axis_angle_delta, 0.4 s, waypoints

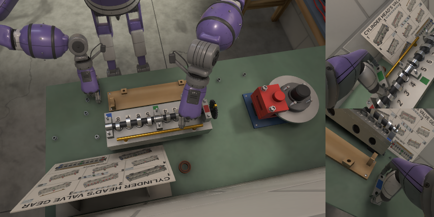R 404 -125 20, 0 0 -100, 100 -1 0, 47, tips 15 4 125, 15 88 126, 6 45 63, -10 43 56. L 623 181 194, 0 1 -100, -93 36 0, 47, tips 14 -3 125, 15 -87 125, 6 -44 63, -10 -42 56. Base. Camera 843 51 868, -35 9 -93, 19 98 3

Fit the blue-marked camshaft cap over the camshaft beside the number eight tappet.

right position: 0.0 0.0 0.0; gripper: 3.2; thumb: 0.1 1.7 -0.1; index: 0.1 -1.6 -0.1; middle: 0.0 0.0 0.0; ring: 0.0 -0.1 0.1
left position: -1.9 -6.5 -0.8; rotation: -0.02 0.00 1.00 16.9; gripper: 3.2; thumb: 0.1 -1.9 0.0; index: 0.1 1.8 -0.1; middle: 0.0 0.0 0.0; ring: 0.0 0.1 0.1
base: 0.0 0.0 0.0
